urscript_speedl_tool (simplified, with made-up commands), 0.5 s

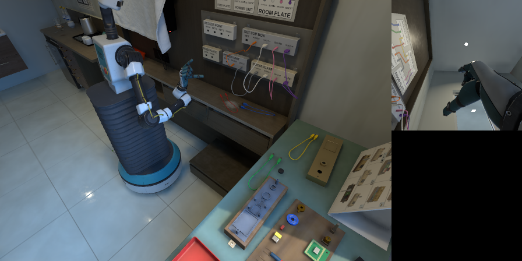R -37 568 1123, 86 -43 -26, -46 -89 -6, 72, tips 15 -12 123, 16 106 124, 6 43 74, -10 40 66, -21 39 59. Base. Camera 1643, -5 68 73, 100 7 0

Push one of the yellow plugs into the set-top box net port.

speedl(in_tool([-0.001, 0.002, -0.001, 0.00, 0.00, 0.00]), a=5)
rq_move(65)
set_thumb([0.000, 0.000, 0.000])
set_index([0.000, 0.000, 0.000])
set_middle([0.000, 0.000, 0.000])
set_ring([0.000, 0.000, 0.000])
set_little([0.000, 0.000, 0.000])
set_base([-0.056, -0.168, 0.003])
